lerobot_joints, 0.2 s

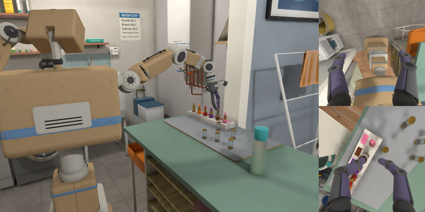R joints -17 120 -49 53 -53 48 -65, 89 -815 134, -20 -16 -97, -63 78 0, 30, tips 0 -23 146, 0 23 147. L joints 144 -12 -128 64 -74 66 -113, 404 70 285, 0 0 -100, 0 -100 0, 126, tips 0 75 146, 0 -74 147. Torso joints 480. Base. Camera -961 -63 501, 90 -34 -27, -36 -93 -2
{"right_j1.pos": -16.5, "right_j2.pos": 119.6, "right_j3.pos": -48.5, "right_j4.pos": 52.8, "right_j5.pos": -52.5, "right_j6.pos": 47.6, "right_j7.pos": -65.0, "right_grip.pos": 24, "right_thumb_x.pos": 0.0, "right_thumb_y.pos": -23.5, "right_thumb_z.pos": 145.8, "right_index_x.pos": 0.0, "right_index_y.pos": 23.2, "right_index_z.pos": 146.6, "left_j1.pos": 143.9, "left_j2.pos": -11.7, "left_j3.pos": -127.6, "left_j4.pos": 64.0, "left_j5.pos": -74.0, "left_j6.pos": 66.4, "left_j7.pos": -113.0, "left_grip.pos": 100, "left_thumb_x.pos": 0.0, "left_thumb_y.pos": 74.6, "left_thumb_z.pos": 146.0, "left_index_x.pos": 0.0, "left_index_y.pos": -74.1, "left_index_z.pos": 146.5, "t1.pos": 480.2, "forward.pos": 0.0, "left.pos": 0.0, "turn_left.pos": 0.0}

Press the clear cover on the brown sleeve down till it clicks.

{"right_j1.pos": -17.7, "right_j2.pos": 117.9, "right_j3.pos": -46.1, "right_j4.pos": 51.1, "right_j5.pos": -54.3, "right_j6.pos": 46.6, "right_j7.pos": -66.5, "right_grip.pos": 24, "right_thumb_x.pos": 0.0, "right_thumb_y.pos": -22.7, "right_thumb_z.pos": 145.7, "right_index_x.pos": 0.0, "right_index_y.pos": 22.4, "right_index_z.pos": 146.6, "left_j1.pos": 144.1, "left_j2.pos": -12.1, "left_j3.pos": -128.2, "left_j4.pos": 63.6, "left_j5.pos": -73.9, "left_j6.pos": 67.1, "left_j7.pos": -113.3, "left_grip.pos": 100, "left_thumb_x.pos": 0.0, "left_thumb_y.pos": 74.6, "left_thumb_z.pos": 146.0, "left_index_x.pos": 0.0, "left_index_y.pos": -74.1, "left_index_z.pos": 146.5, "t1.pos": 478.5, "forward.pos": 0.1, "left.pos": 0.0, "turn_left.pos": 0.0}
